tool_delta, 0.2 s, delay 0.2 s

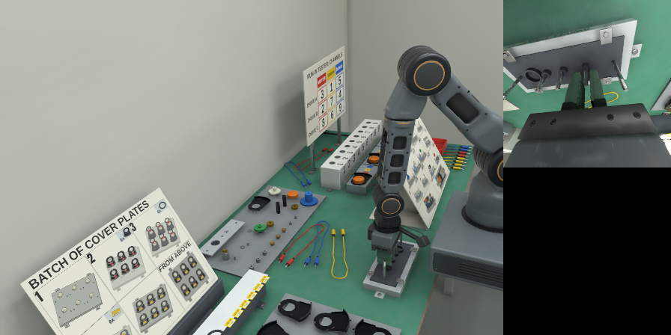R 286 815 1022, 0 100 0, -51 0 -86, 13. Base. Camera 878, -5 44 90, 99 11 0

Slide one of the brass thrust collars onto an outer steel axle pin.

R500500493 B500500500
